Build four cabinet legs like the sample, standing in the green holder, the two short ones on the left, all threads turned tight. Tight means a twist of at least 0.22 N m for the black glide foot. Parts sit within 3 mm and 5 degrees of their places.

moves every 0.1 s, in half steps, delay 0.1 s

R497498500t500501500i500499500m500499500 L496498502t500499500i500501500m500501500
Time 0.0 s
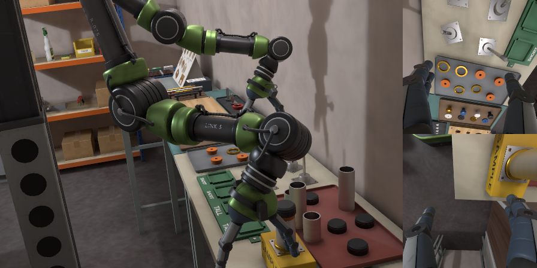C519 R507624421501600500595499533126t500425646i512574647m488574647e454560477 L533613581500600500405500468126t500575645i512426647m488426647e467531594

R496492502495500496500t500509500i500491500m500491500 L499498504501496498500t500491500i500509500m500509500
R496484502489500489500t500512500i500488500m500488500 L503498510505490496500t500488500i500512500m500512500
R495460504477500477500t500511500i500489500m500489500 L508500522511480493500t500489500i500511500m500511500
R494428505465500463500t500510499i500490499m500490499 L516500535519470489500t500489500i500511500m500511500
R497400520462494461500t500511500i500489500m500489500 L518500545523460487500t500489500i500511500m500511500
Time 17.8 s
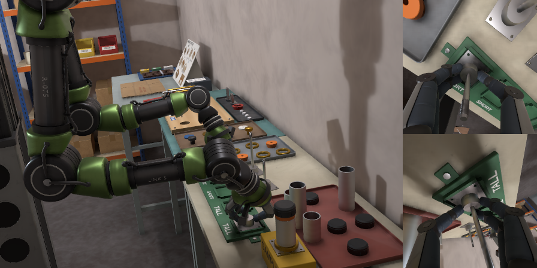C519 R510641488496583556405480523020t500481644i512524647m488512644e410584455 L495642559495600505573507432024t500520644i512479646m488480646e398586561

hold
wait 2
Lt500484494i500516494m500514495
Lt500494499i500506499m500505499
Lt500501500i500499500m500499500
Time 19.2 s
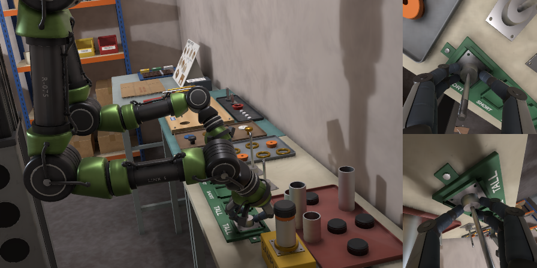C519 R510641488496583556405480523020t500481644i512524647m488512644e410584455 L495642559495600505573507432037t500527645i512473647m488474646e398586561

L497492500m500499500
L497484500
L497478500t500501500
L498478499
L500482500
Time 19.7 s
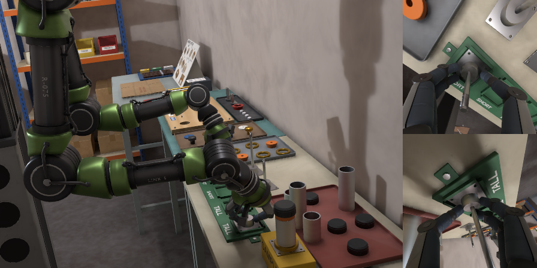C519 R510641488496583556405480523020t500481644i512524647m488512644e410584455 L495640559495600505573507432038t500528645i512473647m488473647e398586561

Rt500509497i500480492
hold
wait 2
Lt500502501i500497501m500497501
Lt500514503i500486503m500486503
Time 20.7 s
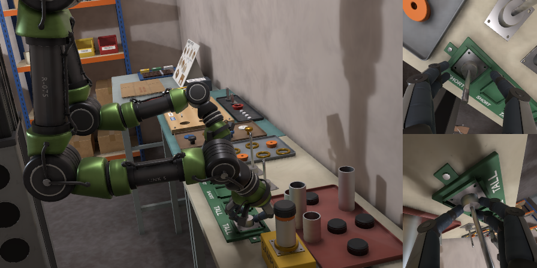C519 R510641488496583556405480523020t500481644i512524647m488512644e409584455 L495638559495600505573507432090t500555650i512447650m488448650e399586561

Li500490498
Lt500503499
hold
Rt500505499i500489497m500501501 L497494500t500492500i500509500m500508500
Rt500499500i500499500m500499500 L497482500t500489500i500512500m500512500
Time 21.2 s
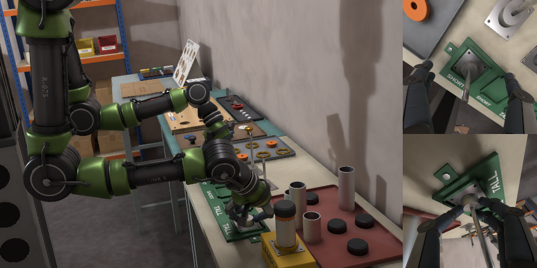C519 R510641488496583556405480523020t500481644i512524647m488512644e410584455 L495638559495600505573507432126t500575646i512426647m488427647e399586561

Rt500499500i500501500m500502500 L499460502t500489500i500511500m500511500
Rt500497500i500503500m500503500 L504436505t500490499i500510499m500510499
Rt500497500i500503500m500505501 L508418509t500490499i500511499m500511499
Rt500496500i500504500m500505501 L516408515500498500500t500490500i500511500m500511500
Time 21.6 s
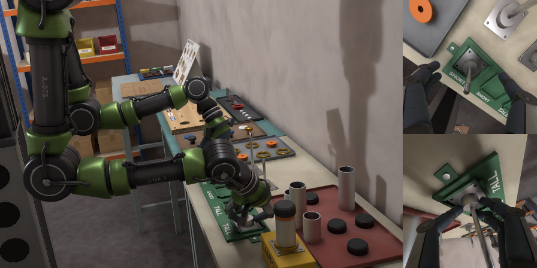C519 R510641488496583556405480523023t500479645i512526647m488513644e410584455 L495634560495600505573507432105t500562646i512440647m488440647e399586561

Ri500502500m500504500 L523406523498496499500t500489500i500512500m500512500
Rt500497500i500499500 L529410531t500488497i500513495m500513494
R500492500t500497500 L538418539497496498500t500489494i500512492m500512491
R500476500 L546430548498494496500t500487487i500513485m500512485
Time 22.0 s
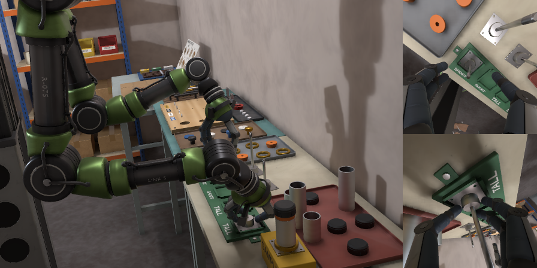C519 R510641488496583556405480523030t500476644i512529647m488517644e410584455 L498619563496600504574506433076t500548645i512455646m488456645e405586562

R499446504m500502500 L554442557498494496500t500491494i500502500m500501501
R500412510t500499501m500506502 L559452564498492496500t500490497i500505499m500505499
R503394532498502499500m500507502 L564464568496492495500t500497494i500502495m500503495
R509394563497506500500t500499501m500506502 L564474570496492495500t500495498i500506496m500506496
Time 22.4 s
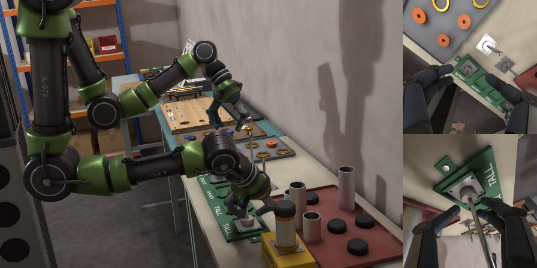C519 R510635489496583556405480523033t500474644i512527647m488520645e409584454 L507609571498600503576503436054t500535636i512464639m488464639e415584565

R512412595496510499500m500504501 L566486572496492495500t500489496i500509496m500508496
R517434618496514499500i500499499 L568496573496492495500t500501500i500499500m500499500
R518454630494516498500 L569508571496492495500t500497497i500502498m500502498
R520464637494516498500 L567520570496492495500t500506497i500497497m500497497
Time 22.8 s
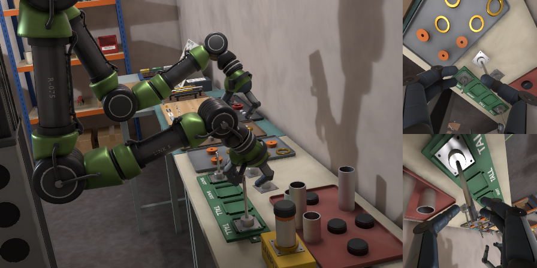C519 R512620501499584554406481528036t500473645i512527647m488526647e414585452 L517607582500600500579500439037t500526632i512472634m488472633e425581570

R520468640494516498500 L561536565496494495500t500504497i500497497m500497497
R520470640494516498500 L556550559498494496500m500497499
R520470640494516498500 L546564548498494496500
R519472642494516498500 L536576538t500501500i500499500
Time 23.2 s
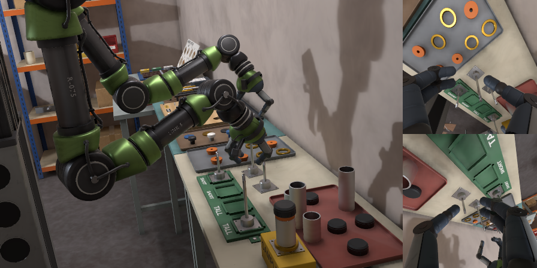C519 R515615522504586550408483536036t500473645i512526646m488526647e427586455 L528611593502600498581497442046t500532629i512469631m488469630e433577575

R519470642494516498500 L526584528499496494500
R519470639494516498500 L517588521
R518470636496514499500 L510580513
R518472630494514501500 L505564506
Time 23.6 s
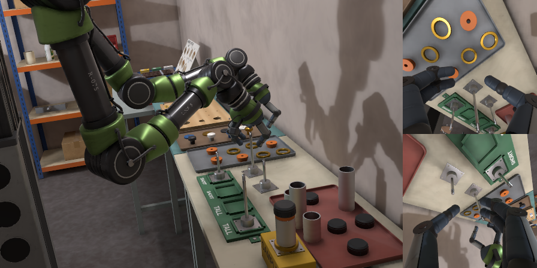C519 R519611545509588546412485545036t500473645i512526646m488526647e440585468 L533624598503600497583495444048t500533629i512468630m488468631e436575578

R516476613494512501500 L502546501
R512480593496510499500 L498528499
R508484565498508499500 L497516498
R504488541
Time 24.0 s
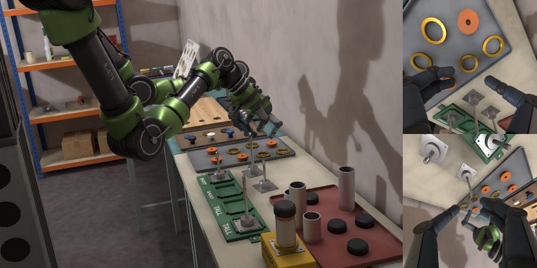C519 R522608564512590543415487552036t500473645i512526646m488526647e449580484 L534633600504600497583495444048t500533629i512468631m488468631e437574578

R502492520500502500500
hold
hold
hold
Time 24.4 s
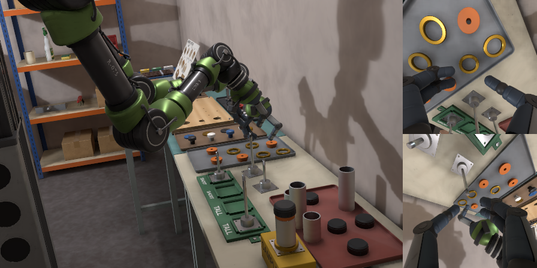C519 R523606569513590542416487553036t500473645i512526646m488526647e451578488 L534634600504600497583495444048t500533629i512468631m488468631e436575578

hold
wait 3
R495506496498502499500t500498500i500502500m500503500 L500522497
R495516496 L500546497
R494538498t500498500m500502500 L500550497
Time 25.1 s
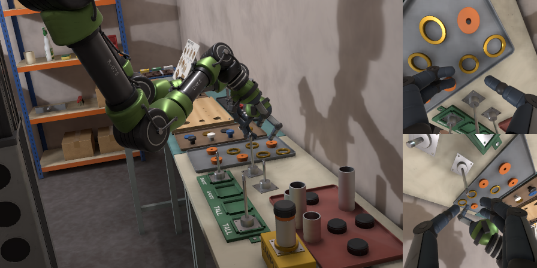C519 R523606569513590542416487553037t500472645i512527646m488526647e451578488 L534635600505600497583495444048t500533629i512468631m488468631e437575578

R497560498 L500540497
R497586498 L498528496
R498608496 L497524498
R498622496 L497526498
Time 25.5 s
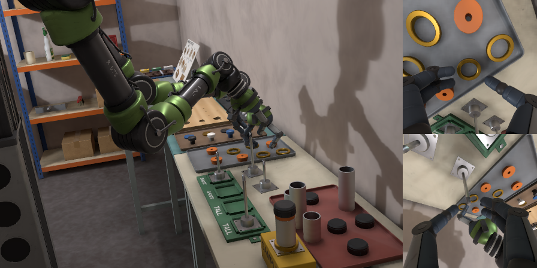C519 R522615570514590541417488554040t500471645i512528646m488528647e450578487 L534642599504600497583495444048t500533629i512468631m488468631e438574579

R498626496 L498526499
R498614496 L498524499
R497598498 L498520499
R497570498 L498514499
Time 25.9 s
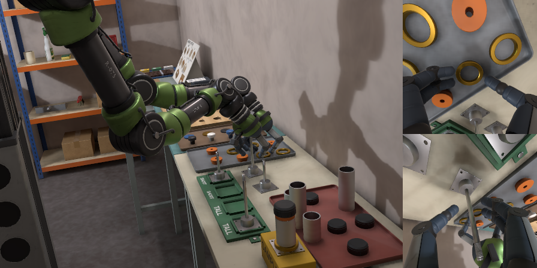C519 R522634569514590541417488554041t500471645i512528646m488528647e449579486 L534647599504600497583495444048t500533629i512468631m488468631e438574579

R497544498 L498510499
hold
R498508499
hold
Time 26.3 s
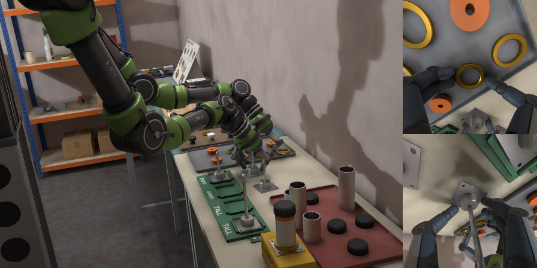C519 R522643569514590541417488554041t500471645i512528646m488528647e450579486 L534649599504600497583495444048t500533629i512468630m488468630e439573579

Lm500499500
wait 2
L500496497
L500494497m500499501
Li500500501
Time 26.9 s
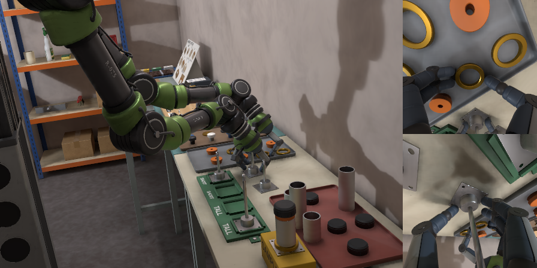C519 R522644569514590541417488554041t500471645i512528646m488528647e450579486 L534649599504600498583495444048t500533629i512468630m488468630e439573579

L497494498
Lm500501500
hold
hold
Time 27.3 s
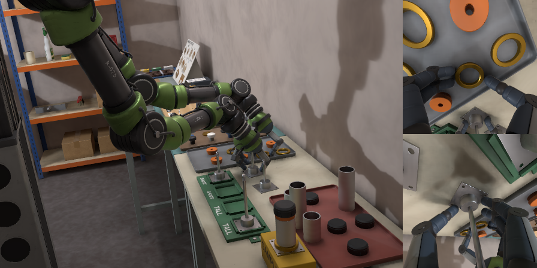C519 R522644569514590541417488554041t500471645i512528646m488528647e450579486 L534648599504600497583495444048t500533629i512468631m488468631e439573579

Li500500499
Rt500508500i500492500m500491500 Lt500492500i500508499m500508499
Rt500502500i500499500m500498500 Lt500488500i500512500m500512500
Rt500508498i500495499m500494499 Lt500494500i500505500m500505500
Rt500514495i500490497m500489497 Lt500499499i500501499m500501499
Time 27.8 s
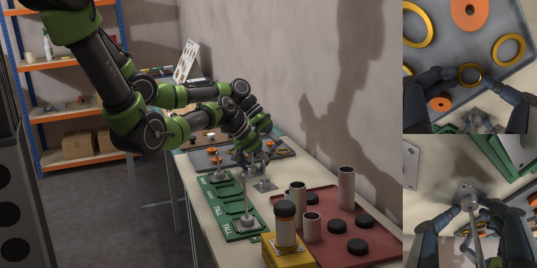C519 R522644569514590541417488554033t500474645i512525646m488524647e450579486 L534648599505600497583495444036t500526630i512473632m488473632e438573579

Rt500503500i500498500m500497500 Lt500499498i500501498m500501498
R500498497t500497501i500502501m500497501 Lt500494498i500505498m500506498
Rt500502500i500496499m500500501 Lt500494498
Rt500510497i500490498m500494498 Lt500493498i500506498m500507498
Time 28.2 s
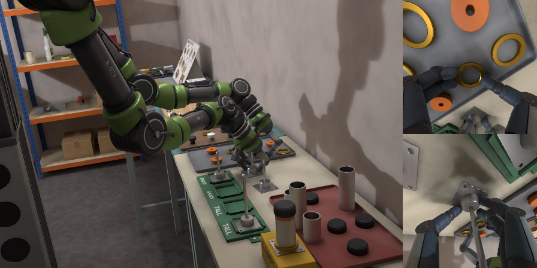C519 R522644569514590541417488554028t500477645i512525646m488519646e450579486 L534648599505600497583495444037t500526629i512473631m488473631e438573579

Ri500491498 Li500507498
Rt500508498 Lt500492497m500508498
R498492499t500509497i500490497 Li500508498
R498480499t500510497i500489497m500496499
R498460496 Lt500490496m500509497
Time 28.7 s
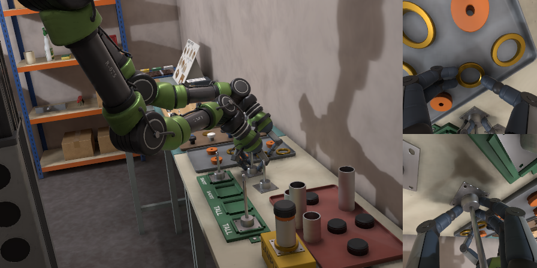C519 R522644569514590541417488554023t500480644i512524646m488516645e450579486 L534648599505600497583495444037t500526629i512473631m488473631e438573579

R497436490i500488497 L500500497
R495420481i500487497 Lt500489496i500509497m500510497
R491410470500502500500t500510496i500486496 L500498497
R484416455t500512496i500484495m500496499 Lt500488494i500510496m500511496
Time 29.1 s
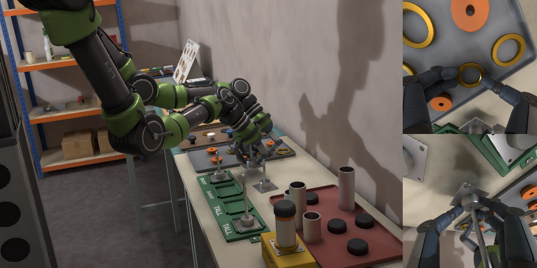C519 R522636568514590542417488554022t500480644i512524647m488514645e449579485 L534648599504600497583495444036t500526629i512473631m488473631e439573579

R479428438500504500500t500514495i500483494m500495498
R475448425i500482494 L500496497
R471470414500504500500t500514495 L500494497
R470492408m500496499 L498492499
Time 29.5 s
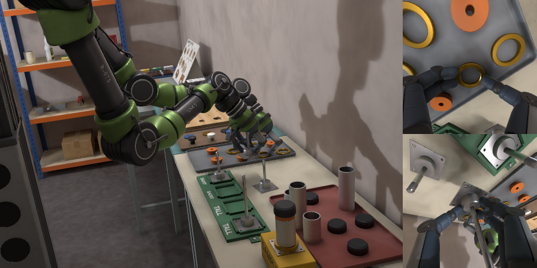C519 R519624560515590541418488556020t500481644i512524647m488513644e445582478 L534648599504600497583495444036t500526629i512473631m488473631e439573579

R470508405500504500500 L498490499
R470518405 L492484494
R468526407500504500500 L484474485
R470530408500504500500 L467456467
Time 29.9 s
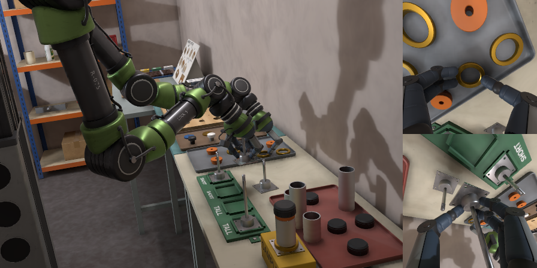C519 R515624546515590541419488557020t500481644i512524647m488513645e437585467 L534647599504600497583495444036t500526629i512473631m488473631e438574579

R469534410500504500500 L447436448
R470534408500504500500 L429418432
R469534410500504500500 L421406423
R470534411500504500500 L416402419500500503500
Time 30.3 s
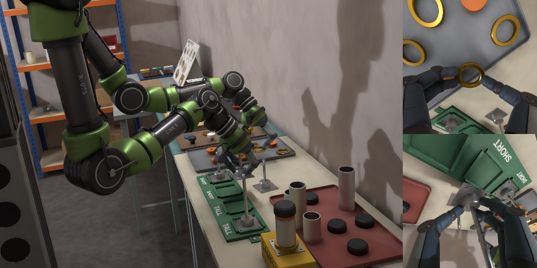C519 R511629532516590541420488559020t500481644i512524647m488513645e429586456 L528638593505600498583495444036t500526629i512473631m488473631e429579574

R472534415500504500500 L414402418
R477530426 L413404417
R479524438t500513496i500481494m500497500 L412408414
R483516456500502500500 L409420412
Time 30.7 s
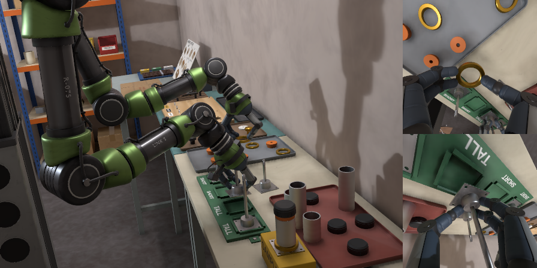C519 R507635518517590541421487560020t500481644i512524647m488513645e419586448 L515623580504600498583495444036t500526629i512473631m488473631e416584567

R488508473 L403440407
R494504485 L410484414
Rt500511496i500485495m500499500 L427542431
Rt500510496m500501500 L452592455
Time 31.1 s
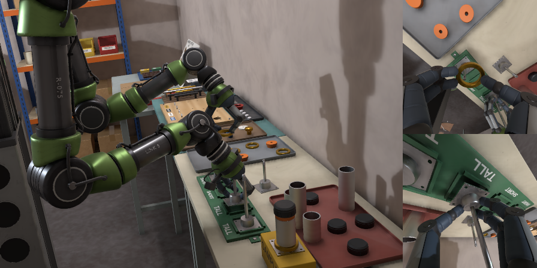C519 R505637512517590541422487561020t500481644i512524647m488513645e415585445 L500613566504600498583496444036t500526629i512473631m488473631e403586563

Rt500509497i500486496 L474620475
Ri500485495 L486618489
Ri500484494 L492600497
L496570499498498499500
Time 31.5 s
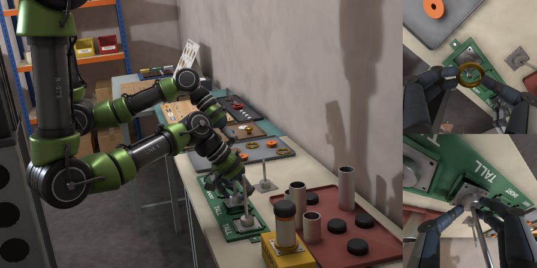C519 R505637512517590541422487561020t500481644i512525647m488513645e415585445 L495629560503600498583496444036t500526629i512473631m488473631e393586561

L497544500
L497524500
Rt500510496i500483494
hold
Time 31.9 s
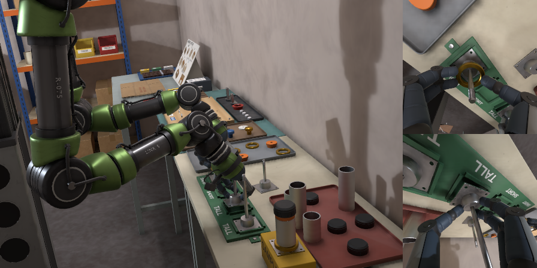C519 R505637512517590541422487561020t500481645i512525647m488513645e415585445 L494638560503600497583496445036t500526629i512473631m488473631e392586561

hold
Rt500511496i500482494 L498498499
Rm500499500
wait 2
R497500498507502498500 L498504499501502498500
R498504496514504498500 L497510500
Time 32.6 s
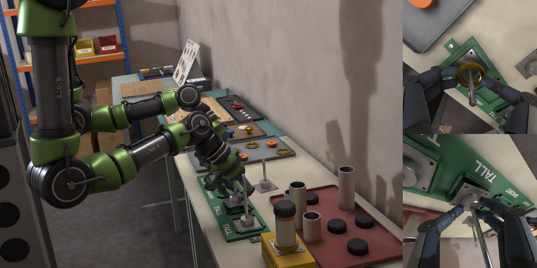C519 R505637512517590541422487561020t500481644i512525647m488513645e415585445 L494639560504600497583495445036t500526629i512473631m488473631e392586561

R498506493520506498500 L497518500501502498500
R499506494522506497500 L497524500
R498510496 L498528499
R498514496510502497500m500500501 L498528499
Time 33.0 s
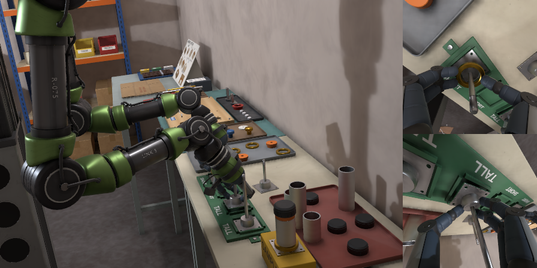C519 R505638512519586548423483562020t500481644i512525647m488513645e412584444 L494641560504600498583495444036t500526629i512473631m488473631e391586561

R498514499 L498522499
R498512499 L499514502
hold
L497502500
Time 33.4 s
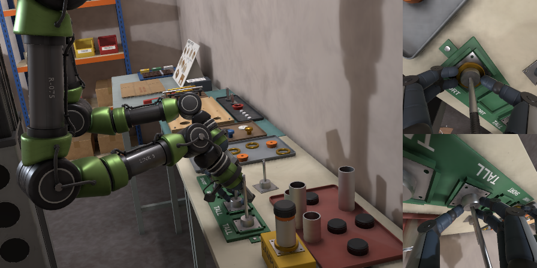C519 R505640511520583551423481561020t500481644i512524647m488513645e411584443 L494645560504600498583495444036t500526629i512473631m488473631e392586561

Rt500510496m500502500
hold
hold
R498500499t500505499i500491498m500501501 Lt500494497i500505498m500506498
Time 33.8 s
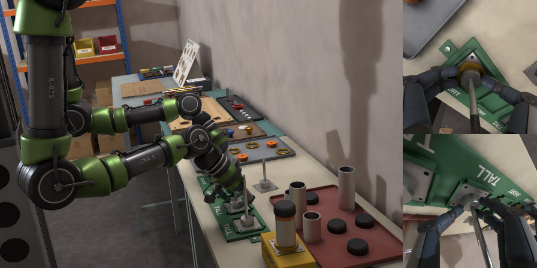C519 R505641511520583551423481561020t500481644i512524647m488513645e411584443 L494646560504600498583495444036t500526629i512473631m488473631e392586561

Rt500500501i500499500m500500501 Lt500500501i500501500m500501500
Rt500498500i500501500m500501500 Lt500502500i500498500m500498500
Rt500497500i500503500m500503501 Lt500503500i500497500m500497500
Rt500496499i500503499m500505500 Lt500504500i500496500m500496500
Rt500495500i500504500m500512501
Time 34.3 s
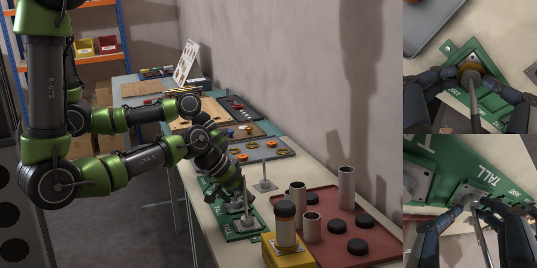C519 R505641511520583551423481561025t500478645i512527647m488514645e411584443 L494646560504600498583495444040t500528629i512472631m488472631e392586561

R497500500m500514501 Li500497500m500496501
Rt500497501i500499500m500511501 Lm500496501
R497492500t500497501i500497500m500504501 L497492500m500496501
R499480502t500496501 L497476500m500496501
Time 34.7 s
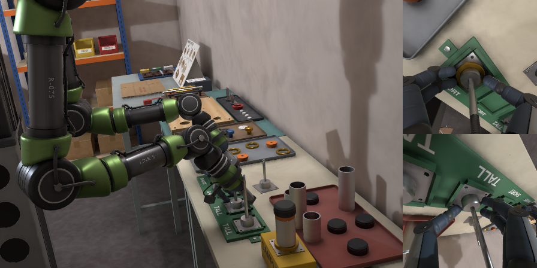C519 R505641511520584551423481561036t500475645i512529647m488527646e411584443 L494646560504600498583495444044t500531629i512469630m488470630e392586561

R500458503499498502500t500497501 L503450502
R504434505496496502500t500499500 L509418507i500501500m500499500
R510414513493494502500 L531416522501496498500m500502499
R519404525489490504500 L560442544500490500500t500501500
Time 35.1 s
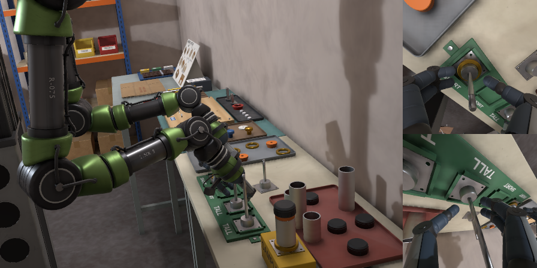C519 R505635512519584550423481561038t500472646i512527647m488527647e411584443 L495638560504600498583495444046t500531629i512469631m488467631e392586561

R528410539481484508500 L586478562500486500500
R539424554474478510500 L603502575500484500500m500501500
R550446566467472513500 L608514579500482500500
R553468575463470512500 L610518580500482500500
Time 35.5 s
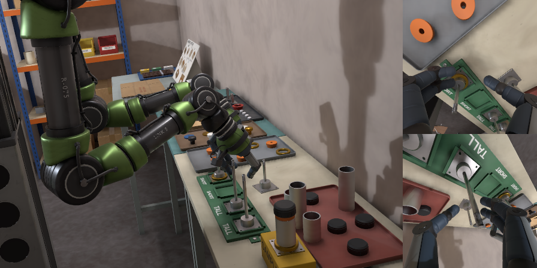C519 R510621518512590543418484556038t500472645i512527647m488527647e420586450 L508634570504600498587495450045t500532629i512470631m488469630e404586563

R555484579461468511500 L608518579500482500500
R553494579460466509500 L607516581501482498500
R554500577459468506500 L607516581501482498500
R552504573461468505500 L608516579501482498500
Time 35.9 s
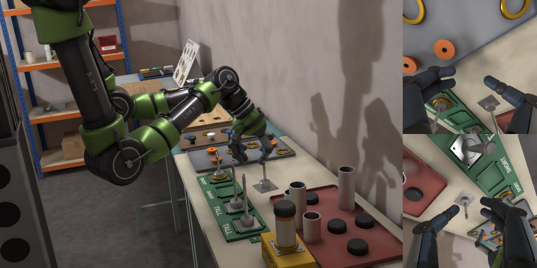C519 R518619530501597524410490543037t500472645i512527647m488527647e439585465 L526637583504600498591495459045t500532629i512470631m488469631e421582568

R545506566466472501500 L607518578501484498500
R537504554472478501500 L602516574501484498500
R525502537480484500500 L589514564501486498500
R516500522488490499500 L569508551501488498500
